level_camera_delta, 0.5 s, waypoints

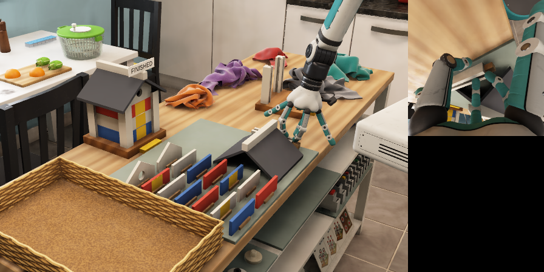R 279 650 1311, -23 97 -8, -51 -19 -84, 36, tips 0 -26 147, 110 -36 132, 16 22 146, -15 21 146, -113 -37 129. Base. Camera 696, 1 45 89, 100 -1 0

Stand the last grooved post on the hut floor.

R467501532501500500499t500500500i503499497m499499501r500500500l500500501 B500500500
